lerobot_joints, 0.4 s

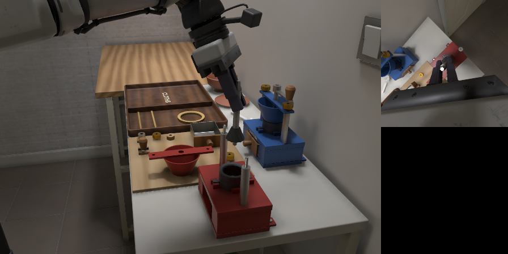R joints 50 107 -84 91 -94 84 61, 859 -44 1098, 40 -13 -91, -30 -95 0, 11. Torso joints 665. Camera 810 -624 1328, -6 90 -44, 100 6 -1
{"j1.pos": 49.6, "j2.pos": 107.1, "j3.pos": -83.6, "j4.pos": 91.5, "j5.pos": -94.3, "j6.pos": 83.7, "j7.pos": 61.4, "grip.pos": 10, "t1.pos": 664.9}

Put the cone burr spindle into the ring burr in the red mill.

{"j1.pos": 50.2, "j2.pos": 103.6, "j3.pos": -87.5, "j4.pos": 94.6, "j5.pos": -98.4, "j6.pos": 80.1, "j7.pos": 64.0, "grip.pos": 0, "t1.pos": 665.0}
